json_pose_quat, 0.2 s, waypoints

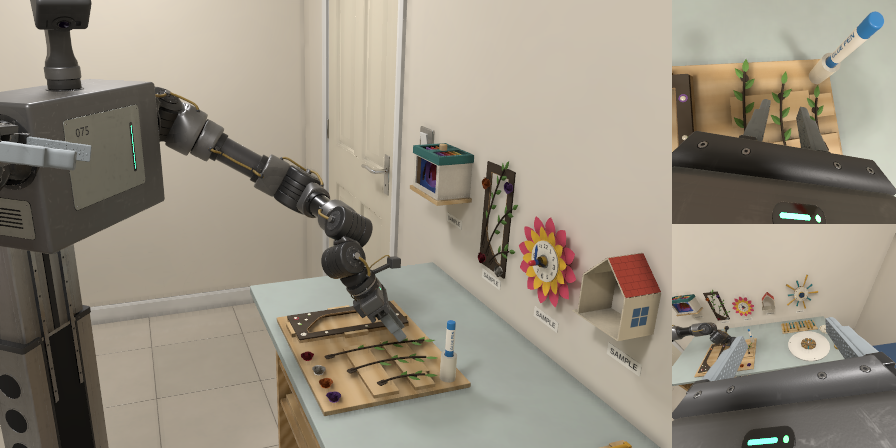R 421 -405 605, 84 51 -19, 54 -83 15, 110. L 676 229 93, 57 19 -80, 33 -94 1, 38. Base. Camera 951 -979 770, -31 89 -33, 94 33 0
{"right": {"position": [0.421, -0.405, 0.605], "rotation": [0.126, -0.723, -0.266, -0.625], "gripper": 0.110}, "left": {"position": [0.676, 0.229, 0.093], "rotation": [0.049, -0.935, -0.161, -0.312], "gripper": 0.038}, "base": [0.000, 0.000, 0.000]}

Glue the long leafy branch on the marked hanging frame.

{"right": {"position": [0.420, -0.404, 0.605]}, "left": {"position": [0.643, 0.240, 0.089], "rotation": [0.075, -0.923, -0.238, -0.294]}}
